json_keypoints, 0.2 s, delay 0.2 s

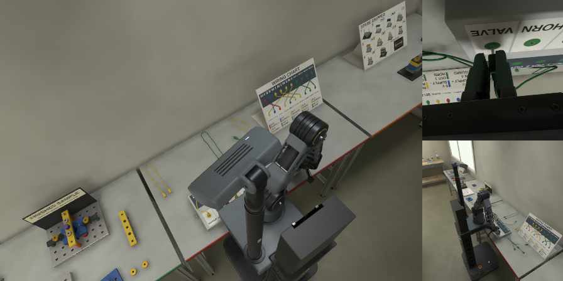R 186 -265 79, 52 5 -85, -12 99 -1, 12. Base. Camera -250 318 1287, 55 -22 -81, -53 -84 -13
{"arm": {"points": [123.6, -271.3, 180.8, 188.2, -280.8, 78.8, 184.4, -249.3, 78.4]}, "base": [0.0, 0.0, 0.000]}

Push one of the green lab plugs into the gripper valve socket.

{"arm": {"points": [123.4, -271.5, 173.4, 187.3, -275.0, 71.4, 184.9, -255.2, 71.2]}}
